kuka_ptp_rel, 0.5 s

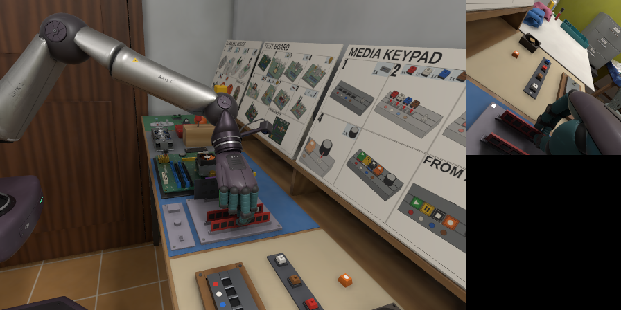R joints -6 41 -29 74 -25 59 87, 605 -239 35, 0 -7 -100, -1 -100 7, 0, tips 15 40 124, 23 54 125, 6 54 125, -10 40 62, -21 39 57. Torso joints 506. Base. Camera 404 -673 372, 34 86 -38, 94 -34 6

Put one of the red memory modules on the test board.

PTP_REL {A1 0.16, A2 -1.56, A3 -0.09, A4 -1.91, A5 0.24, A6 2.74, A7 -2.01}
SET_middle({middle_x 0.0, middle_y -1.0, middle_z -0.6})
SET_ring({ring_x 0.2, ring_y 0.7, ring_z -3.6})
SET_little({little_x 0.1, little_y 0.8, little_z -3.4})
